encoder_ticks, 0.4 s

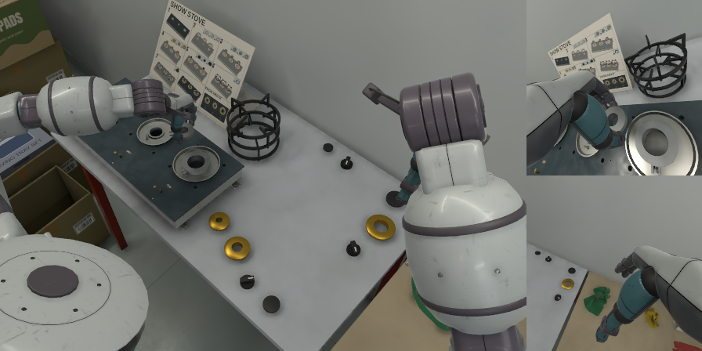R joints 136 36 -51 95 72 -115 48, 717 -171 582, 0 0 -100, 100 0 0, 119, tips 21 -14 152, 30 130 154, 6 130 155. L joints 122 88 -89 119 56 -77 71, 640 542 162, 2 -1 -100, -81 -59 -1, 54, tips 20 -19 153, 30 -94 154, 5 -94 154. Torso joints 366. Base. Camera 188 -366 1183, 40 48 -78, 77 -63 1
3593,2461,1466,3126,2866,744,2596,119,21,-14,152,30,130,154,6,130,155,3441,3053,1041,3407,2685,1171,2858,54,20,-19,153,30,-94,154,5,-94,154,366,0,0,2048

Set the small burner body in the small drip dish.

3593,2461,1466,3126,2866,744,2596,119,21,-14,152,30,130,154,6,130,155,3400,3071,1055,3341,2646,1059,3038,39,21,-38,151,29,-83,152,6,-86,153,366,0,0,2048
